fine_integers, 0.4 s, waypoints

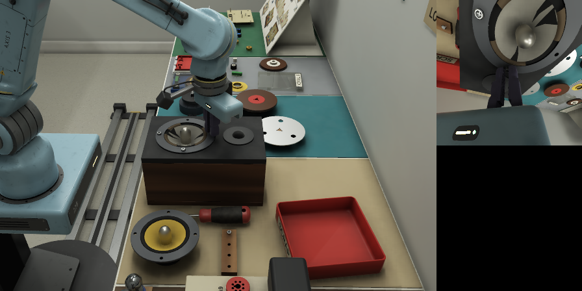R 525 -78 146, 0 0 -100, -62 78 0, 7. Base. Camera 570 -805 641, -3 80 -60, 100 4 -1
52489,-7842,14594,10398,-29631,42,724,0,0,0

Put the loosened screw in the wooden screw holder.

52403,-7961,14599,21610,-22777,90,465,-5,56,1
